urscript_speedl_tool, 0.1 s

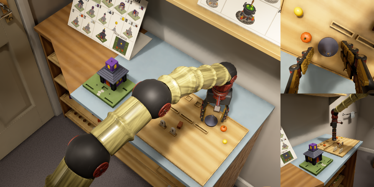R 297 1256 835, 0 100 0, -98 0 21, 67. Base. Camera 1305, 0 80 61, 100 0 0

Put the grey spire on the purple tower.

speedl(in_tool([0.000, 0.000, 0.045, 0.00, 0.00, 0.00]), a=5)
rq_move(125)
set_base([0.000, 0.000, 0.00])
